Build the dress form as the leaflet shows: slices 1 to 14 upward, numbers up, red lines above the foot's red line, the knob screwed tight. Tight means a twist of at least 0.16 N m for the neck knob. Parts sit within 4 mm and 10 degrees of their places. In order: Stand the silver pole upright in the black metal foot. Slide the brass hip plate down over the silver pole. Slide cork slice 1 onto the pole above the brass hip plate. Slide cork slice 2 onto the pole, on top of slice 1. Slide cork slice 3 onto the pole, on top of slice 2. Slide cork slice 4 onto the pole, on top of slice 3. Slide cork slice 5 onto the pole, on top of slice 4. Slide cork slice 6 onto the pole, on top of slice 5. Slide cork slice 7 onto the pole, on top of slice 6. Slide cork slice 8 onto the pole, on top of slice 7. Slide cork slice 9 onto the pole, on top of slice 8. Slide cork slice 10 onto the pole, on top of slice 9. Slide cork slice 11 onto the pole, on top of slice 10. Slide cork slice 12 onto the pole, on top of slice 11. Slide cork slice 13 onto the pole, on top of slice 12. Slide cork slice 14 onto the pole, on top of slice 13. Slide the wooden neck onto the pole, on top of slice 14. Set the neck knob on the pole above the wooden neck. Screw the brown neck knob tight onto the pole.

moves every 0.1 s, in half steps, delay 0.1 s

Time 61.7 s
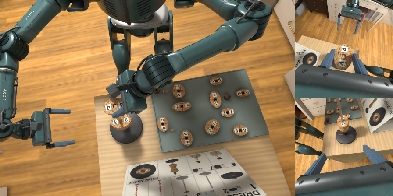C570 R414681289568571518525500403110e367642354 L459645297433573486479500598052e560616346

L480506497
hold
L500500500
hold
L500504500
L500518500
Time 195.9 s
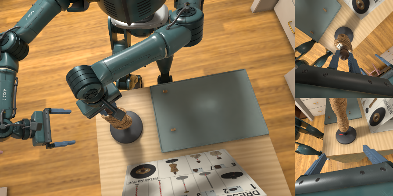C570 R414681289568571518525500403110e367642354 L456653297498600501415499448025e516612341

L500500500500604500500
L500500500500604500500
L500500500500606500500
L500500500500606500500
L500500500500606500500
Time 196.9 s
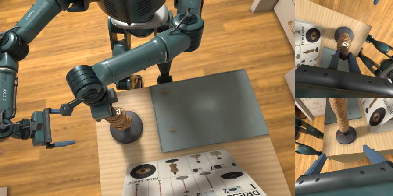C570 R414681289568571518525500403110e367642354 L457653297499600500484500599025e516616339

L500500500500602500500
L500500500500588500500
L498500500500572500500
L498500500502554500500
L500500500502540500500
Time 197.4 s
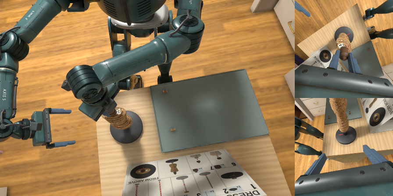C570 R414681289568571518525500403110e367642354 L457653297499600500560501580025e517617339

L500500500500528500500
L500500500500518500500
L500500500500510500500
hold
hold
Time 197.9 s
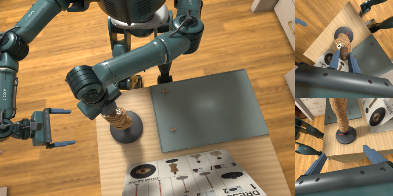C570 R414681289568571518525500403110e367642354 L457653297499600500573501568025e516617339

L500500500500488500500
L500500500500476500500
L500500500500482500500
hold
hold
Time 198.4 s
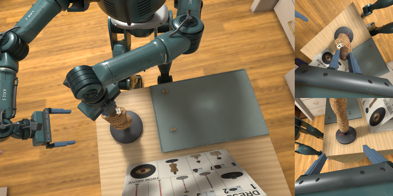C570 R414681289568571518525500403110e367642354 L457653297499600500565500576025e516617339

L500500500500500500525
hold
hold
hold
hold
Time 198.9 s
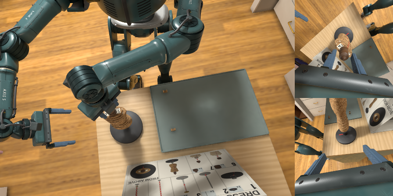C570 R414681289568571518525500403110e367642354 L457653297499600500565501576048e516617339

hold
L500496500
L500482500
L502462502
L510446514
L523438527e530456513
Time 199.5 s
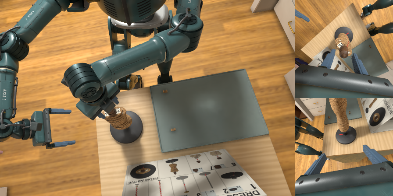C570 R414681289568571518525500403110e367642354 L457649297499600500565500576050e515615340

L545452545e568446516
L560470562e593452519
L562482568e593470519
L556484562e579476521
L543488545e557474522
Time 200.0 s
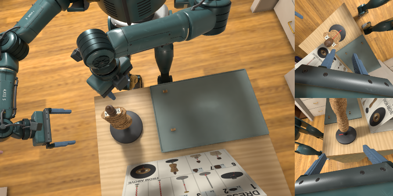C570 R414681289568571518525500403110e367642354 L469638310499600500565501576050e533604344

L527492531e535482517
L513496516
hold
hold
hold
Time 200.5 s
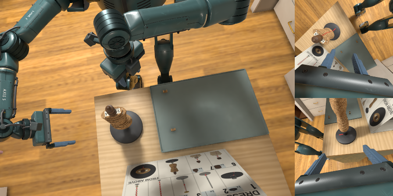C570 R414681289568571518525500403110e367642354 L475636318499600500565501576050e542600347

hold
hold
hold
hold
hold
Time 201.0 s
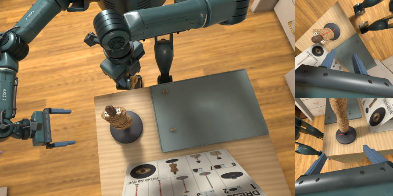C570 R414681289568571518525500403110e367642354 L475636318499600500565500576050e542600347

hold
hold
hold
hold
hold
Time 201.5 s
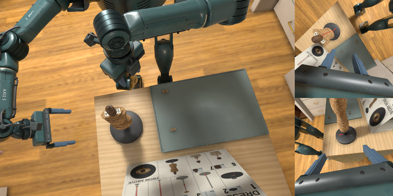C570 R414681289568571518525500403110e367642354 L475636318499600500565500576050e542600347

done
